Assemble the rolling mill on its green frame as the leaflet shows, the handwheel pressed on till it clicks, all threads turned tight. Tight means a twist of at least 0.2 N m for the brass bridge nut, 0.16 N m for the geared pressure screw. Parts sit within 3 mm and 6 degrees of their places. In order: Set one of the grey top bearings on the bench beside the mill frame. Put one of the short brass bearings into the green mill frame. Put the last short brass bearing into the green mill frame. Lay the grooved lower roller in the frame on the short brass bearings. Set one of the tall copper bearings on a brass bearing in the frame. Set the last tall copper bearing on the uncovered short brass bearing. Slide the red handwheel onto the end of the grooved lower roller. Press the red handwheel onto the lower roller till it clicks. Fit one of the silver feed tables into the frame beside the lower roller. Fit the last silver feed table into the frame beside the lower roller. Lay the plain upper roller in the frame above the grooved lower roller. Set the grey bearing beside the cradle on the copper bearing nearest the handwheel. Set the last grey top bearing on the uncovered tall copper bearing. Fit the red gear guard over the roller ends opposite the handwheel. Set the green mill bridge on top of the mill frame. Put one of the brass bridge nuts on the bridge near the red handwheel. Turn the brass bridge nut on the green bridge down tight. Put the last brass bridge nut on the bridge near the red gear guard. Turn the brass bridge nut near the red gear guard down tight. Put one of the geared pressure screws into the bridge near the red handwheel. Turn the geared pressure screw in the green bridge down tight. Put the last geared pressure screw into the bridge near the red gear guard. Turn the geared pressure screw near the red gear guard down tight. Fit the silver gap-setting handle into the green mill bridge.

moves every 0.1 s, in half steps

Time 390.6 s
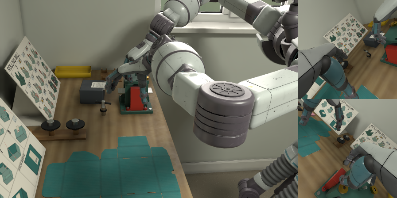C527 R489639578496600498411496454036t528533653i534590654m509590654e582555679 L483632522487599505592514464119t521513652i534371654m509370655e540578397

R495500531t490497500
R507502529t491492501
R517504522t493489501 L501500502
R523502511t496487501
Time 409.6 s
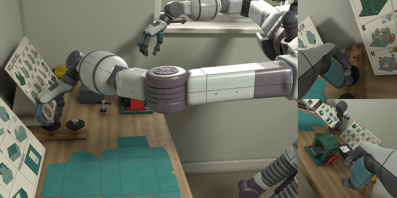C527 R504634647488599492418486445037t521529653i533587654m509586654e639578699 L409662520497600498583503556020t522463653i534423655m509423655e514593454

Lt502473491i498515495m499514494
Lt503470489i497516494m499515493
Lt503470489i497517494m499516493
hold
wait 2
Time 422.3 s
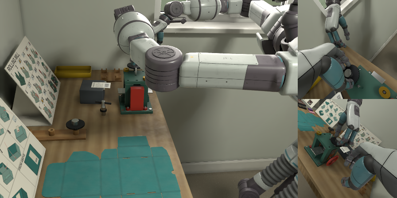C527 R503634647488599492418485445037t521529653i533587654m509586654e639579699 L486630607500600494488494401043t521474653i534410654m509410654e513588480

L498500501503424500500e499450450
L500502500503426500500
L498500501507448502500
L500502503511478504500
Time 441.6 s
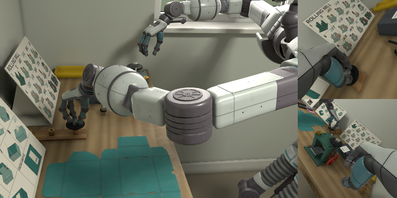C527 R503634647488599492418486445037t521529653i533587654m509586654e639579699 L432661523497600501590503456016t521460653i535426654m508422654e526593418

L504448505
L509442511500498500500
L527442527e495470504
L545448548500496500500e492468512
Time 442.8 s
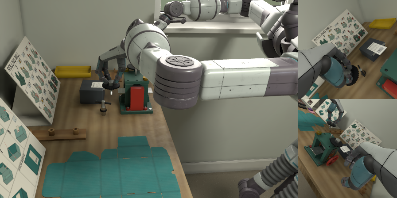C527 R503634647488599492418486445037t521529653i533587654m509586654e639578699 L467631558497600502597503477016t521460653i535426654m508422654e518577436

L574466579500486497500t505470489i496515495m500516493e479474577
L569468573502490499500e484474573
L562472565500492500500
L554476556
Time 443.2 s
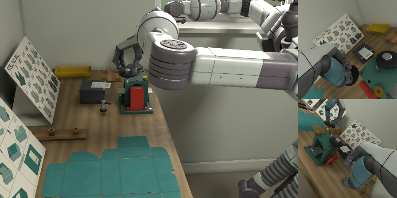C527 R503634648488599492418486445037t521529653i533587654m509586654e639578699 L482625573498600502599503486017t522460653i534425655m509422654e515572452

L545484545499496498500
L536490538
L522502526
L511512512e498502513
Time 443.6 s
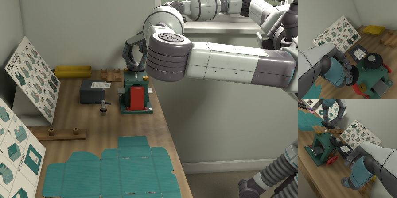C527 R504634648488599492418486445037t521529653i533587654m509586654e639578699 L490623582498600502599502487017t522460653i534425655m509422654e513571461

L505510503e500498506
hold
hold
L500500500
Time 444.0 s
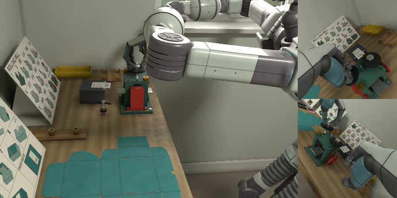C527 R503634647488599492418486445037t521529653i533587654m509586654e639578699 L491625582498600502599502487017t522460653i534425655m509422654e513571462

hold
Lt503470489i497516494
hold
L500500500
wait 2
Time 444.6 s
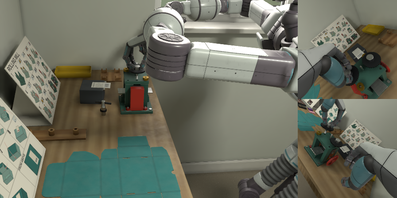C527 R503634648488599492418486445037t521529653i533587654m509586654e639578699 L491625582498600502599502487017t522460653i534425655m509422654e513572462

hold
L502500499
L502502499502500499500
L500504500502504499500
L500506500500508500500
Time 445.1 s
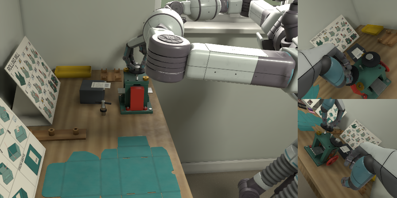C527 R503634648488599492418486445037t521529653i533587654m509586654e639578699 L491626582499600502599501485017t522460653i534425655m509422654e513572461

L502506499500516500500
L502504499500524500500
L502502499500530500500
L502500499500536500500
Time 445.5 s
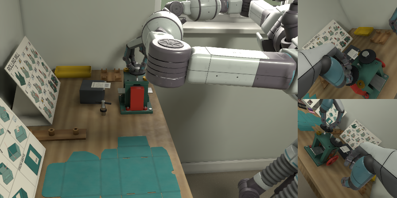C527 R503634648488599492418486445037t521529653i533587654m509586654e639578699 L491627582499600501594501466017t522460653i534425655m509422654e514574457

L500500500500540500500e505504463
L499502498502540499500
L500502500502540499500t502470489
L500500500502538499500
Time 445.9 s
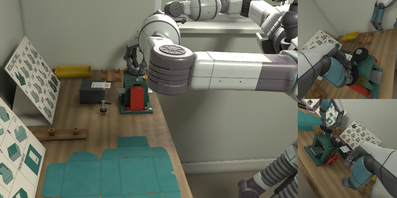C527 R503634648488599492418486445037t521529653i533587654m509586654e639579699 L491628582499600501580501440017t522460653i533425655m509422654e515576450

L502498499502524499500
Le502498490
hold
hold
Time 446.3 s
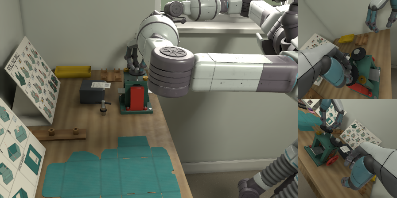C527 R503634648488599492418486445037t521529653i533587654m509586654e639579699 L491628582500600502575501434017t522460653i533425655m509422654e515577447

hold
hold
L500502500500506500500
L500506500500514500500
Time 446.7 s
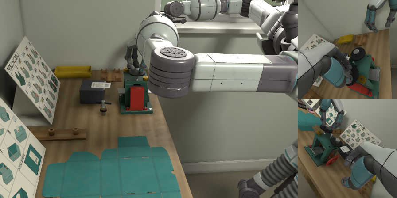C527 R503634648488599492418486445037t521529653i533587654m509586654e639579699 L491629582500600502573501432017t522460653i533425655m509422654e515577447

L500508500500516500500
L500508500500514500500
L500506500502514499500
L500502500502520499500
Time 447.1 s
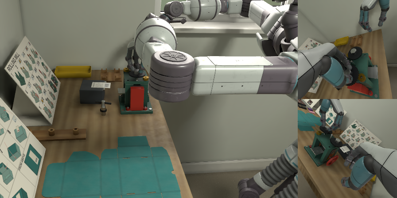C527 R503634647488599492418486445037t521529653i533587654m509586654e639579699 L491630582500600502564501424017t522461653i533425654m509422654e516579445

L500504500500540500500e504504486
L502504499500558500500
L500504500500568500500
L500504500499570498500
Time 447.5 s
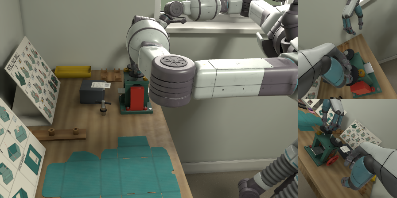C527 R504634647488599492418486445037t521529653i533587654m509586654e639578699 L491630582500600501526501403016t522461653i533425654m509422654e516581443

L501504502499572498500
L501504502499574498500
L501504502499574498500
L501504502499574498500e491528559
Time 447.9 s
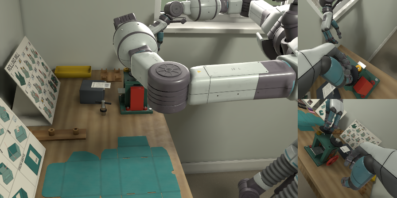C527 R503634647488599492418486445037t521529653i533587654m509586654e639578699 L491630581500600501471501404016t522461653i533426654m509422654e515590450

L503504503499576498500
L503504503499574498500
L503504503497550500500e494502556
hold
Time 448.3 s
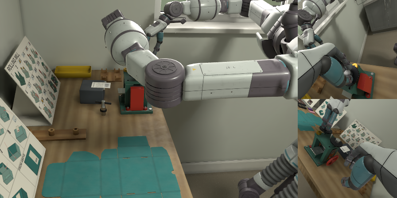C527 R503634647488599492418486445037t521529653i533587654m509586654e639578699 L490630581500600501433501426016t522461653i533426654m509423654e513593463

L504504502497504500500
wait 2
L505500503
L504496502
L504492502
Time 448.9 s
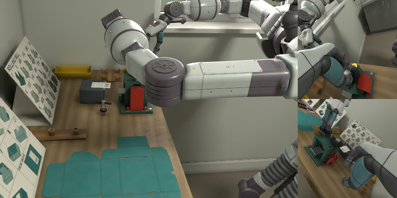C527 R503634648488599492418486445037t521529653i533587654m509586654e639578699 L490630581500600500433500426017t522461653i533426654m509423654e513592464

L504490502
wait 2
Lt501481494i499509497m500509496
Lt500497499i500502499m500502499
Lt500501500i500499500m500499500
hold
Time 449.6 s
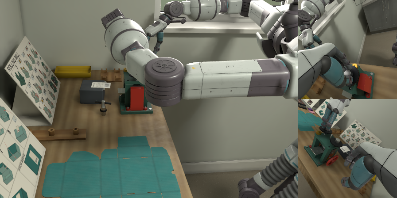C527 R503634648488599492418486445037t521529653i533587654m509586654e639578699 L491630581500600500433501426020t522464654i534425654m509422654e513592464

Lt500499500i499499500m500499500
Lt500500499i500498500m500498500
Lt500503499i500495500m500496500
Lt500504499
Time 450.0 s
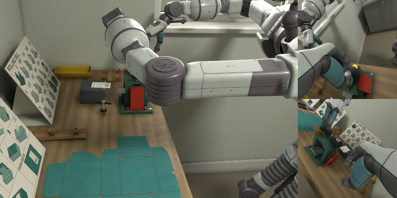C527 R504634647488599492418486445037t521529653i533587654m509586654e639578699 L491629581500600500433500426023t522465653i533423654m509420654e513592464

Lt500503500m500499500
Lt500501500i500498500
L500502500t500502500i500495500m500497500
L497508503t500505500i500492500m500493500
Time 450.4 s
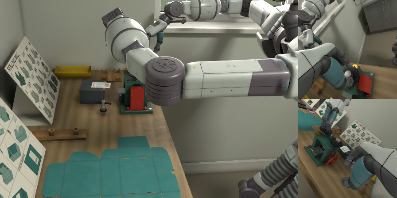C527 R504634647488599492418486445037t521529653i533587654m509586654e639578699 L491629581500600500433500426030t521468653i533418654m509418654e513592464

L493510504499484498500t500507500i500492500m500492500
L494506502499448498500e505492451
L497502500500420500500
L500498494501414502500
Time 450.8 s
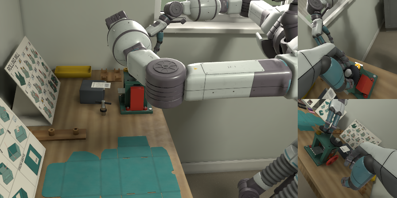C527 R503634648488599492418486445037t521529653i533587654m509586654e639578699 L490631582501600499462499408044t521474653i533410654m509410654e514590456

L502496496503418503500e512462431
L500498500504424502500
L501500502503428500500
L500502500501430502500e504486478
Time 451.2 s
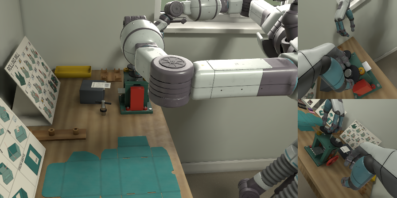C527 R504634647488599492418486445037t521529653i533587654m509586654e639578699 L490630582502600500519499402044t521475653i533410654m509410654e516582445

L500500500501428502500e502532496
L500500500501422502500e499578514
L500498500500418503500e499602541
L500502500498408501500e496586562
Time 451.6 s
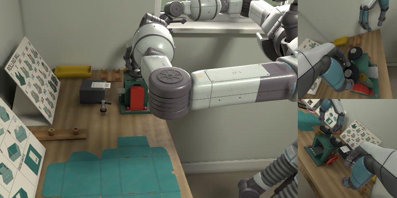C527 R504634647488599492418486445037t521529653i533587654m509586654e639579699 L490630582502600501570500429044t521475653i533410654m509410654e516596448

L498500501500414503500
L498498504501450510500
L500500503502484514500
L500504497502496514500
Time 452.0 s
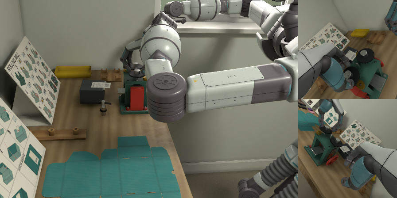C527 R504634648488599492418486445037t521529653i533587654m509586654e639578699 L489630582496600504592505462044t521475653i533410654m509410654e515601456

L495504491502500511500
L475504477
L452506473500500503500t499499500
L440506492t498498500
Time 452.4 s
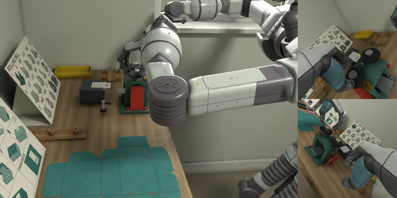C527 R504634647488599492418485445037t521529653i533587654m509586654e639578699 L484630579491599505592510463047t522477653i533410654m509410654e516602452

L442508519t498497500
L460508546t500496500e492494542
L486506560t501495501e492494552
L520506557t503496501e494502548
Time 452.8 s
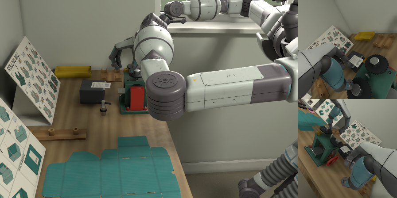C527 R503634647488599492418486445037t521529653i533587654m509586654e639578699 L476630586492600505592509462044t518474653i533410654m509410654e514600460

L546506540t504498501e496506532
L559506509e500508506
L557506480t505502500e504508480
L537506454t504503500e507510454
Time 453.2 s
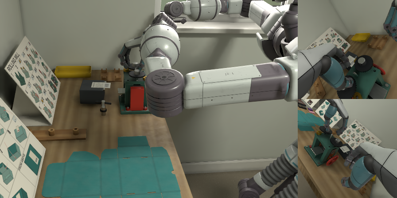C527 R504634648488599492418485445037t521529653i533587654m509586654e639579699 L487630589491599505592510463039t521469653i533410654m509410654e514601462

L509506441t503505500e509508441
L478506445t499506501e509504447
L453506462e507500462
L438508490t496502500e502498490
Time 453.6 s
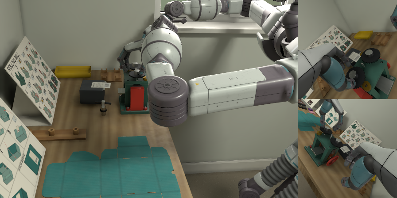C527 R504634647488599492418485445037t521529653i533587654m509586654e639578699 L484630579491599505592511463048t525478654i533410654m509410654e516602452

L441510520t496498499e496498520
L462510547t498495499e493500543
L489508560t500494499e492502555
L520506557t503495500e494504548
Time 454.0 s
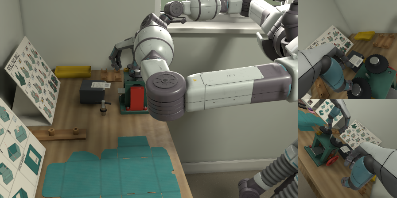C527 R503634647488599492418486445037t521529653i533587654m509586654e639578699 L476631586492600505592509462044t517475653i533410654m509410654e515601460

L546506540t505498501e496506532
L560504511t505501501e501508507
L558504481t505503501e504508480
L537506454e506508455
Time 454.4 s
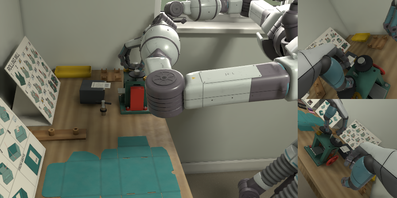C527 R504634648488599492418485445037t521529653i533587654m509586654e639578699 L487631589491599505592511463040t522471653i533410654m509410654e514601462

L516506446t502504501e508506448
L504506465t498504501
Lt497504500
Lt497504500
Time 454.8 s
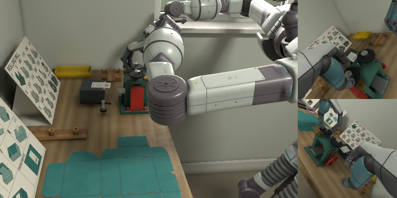C527 R504634647488599492418486445037t521529653i533587654m509586654e639578699 L489631582491599506592511463042t525473653i533410654m509410654e515602455

Lt496504500
L493506492
L473506476t497504500
L452506470t496503500
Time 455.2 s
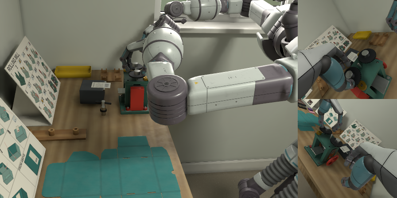C527 R504634648488599492418485445037t521529653i533587654m509586654e639578699 L487631581491599505592510463047t523477653i533410654m509410654e516602454

L440508489
L442508519t498497500e496496517
L459508547t501495500e492494542
L487506562t504494500e491500553
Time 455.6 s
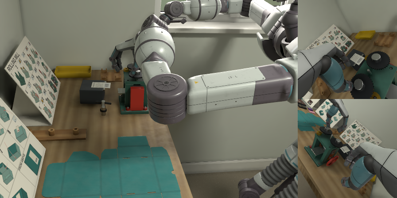C527 R503634647488599493418486445037t521529653i533587654m509586654e639578699 L476631583492600505592509463048t516478653i533410654m509410654e515601457

L522506558t505494500e494504548
L547506541t506497501e498506534
L559504509t506501501e501508507
L557504480t505502501e503508479
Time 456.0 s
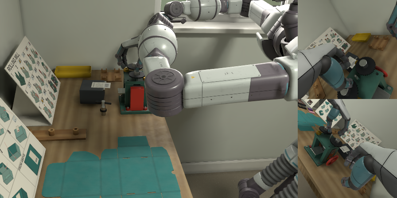C527 R504634648488599492418486445037t521529653i533587654m509586654e639578699 L484631591491599505592510463040t521471653i533410654m509410654e514601464

L537506454e506508455
L509506441t502504500e509506441
L478506445t499504500e509504444
L454506460t497504500e507502462
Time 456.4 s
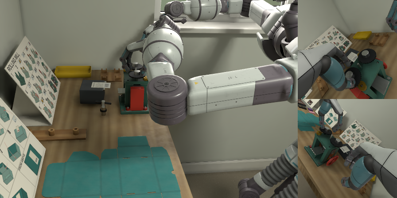C527 R504634647488599492418485445037t521529653i533587654m509586654e639578699 L487631581490599506592511463044t526474653i533410654m509410654e516602453

L440506489t496502500e501500492
L441508520t496498500e496496520
L462508547t497496500e493498543
L489508560t500495500e492500555
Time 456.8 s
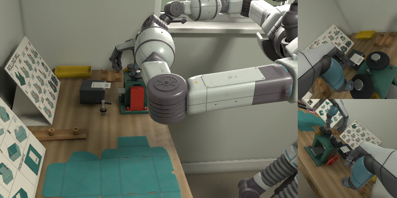C527 R503634647488599492418486445037t521529653i533587654m509586654e639578699 L476631583492600505592509463047t518478653i533410654m509410654e515601457

L520506557t502495500e494504551
L546506540t505498500e498506534
L560504511t505501500e501508507
L558504481e503508479
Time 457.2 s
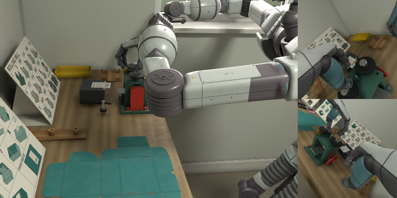C527 R503634648488599492418486445037t521529653i533587654m509586654e639578699 L484631591491599505592510463041t521471653i533410654m509410654e514601464

L536504453t503503501e506508455
L508504440t502505501e508506442
L478506445t499505501e509502447
L453506462t497504500e507500462
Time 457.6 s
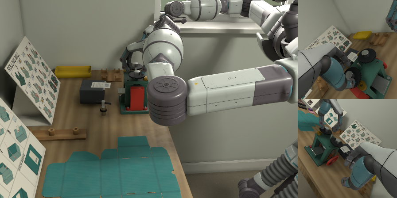C527 R504634647488599492418485445037t521529653i533587654m509586654e639579699 L487631580491599506592511463045t526475654i533410654m509410654e516602453

L438508490t496501500e502498490
L442508522t496499500e496498520
L460508548e491498545
L488508559t500495500e492500555
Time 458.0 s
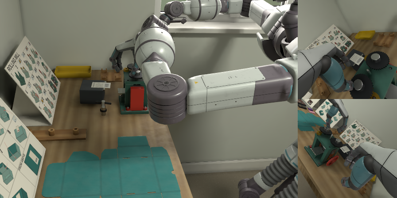C527 R504634647488599492418486445037t521529653i533587654m509586654e639578699 L476631583492600505592509463048t517478653i533410654m509410654e515601457

L520506557t504495500e495504549
L547506541t506497500e498506534
L560504511t506501500e500508506
L557504480e503508479
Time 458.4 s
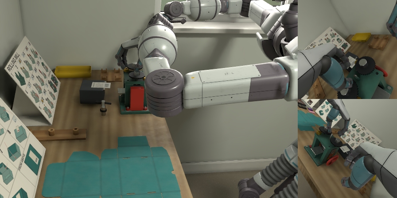C527 R504634648488599492418486445037t521529653i533587654m509586654e639578699 L484632591491599505592510463040t521470653i533410654m509410654e514601464

L536504453t503505501e506508455
L515502447500500497500t501506501e507504451
L502500466498500491500t499506501
L499498490495500488500
